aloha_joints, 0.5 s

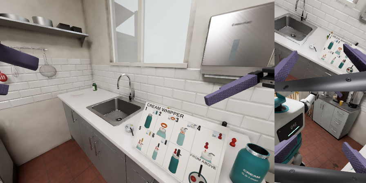R joints 82 54 -35 99 -34 92 -37, 333 -135 1315, -25 87 -42, 96 28 1, 128. L joints 55 96 25 127 -62 90 62, 304 301 1371, 85 -27 -44, -6 -90 43, 128. Torso joints 386. Base. Head 11 17. Camera 162 17 1401, 94 18 -30, 18 -98 0
[0.958, 1.681, 0.443, 2.224, -1.087, 1.563, 1.086, 1.00, 1.432, 0.942, -0.618, 1.732, -0.588, 1.599, -0.641, 1.00, 0.386, 0.000, 0.000, 0.000, 0.185, 0.303]

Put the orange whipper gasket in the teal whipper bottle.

[0.962, 1.680, 0.446, 2.224, -1.084, 1.567, 1.088, 1.00, 1.434, 0.945, -0.616, 1.737, -0.585, 1.599, -0.638, 1.00, 0.386, 0.117, 0.000, -0.002, 0.185, 0.303]
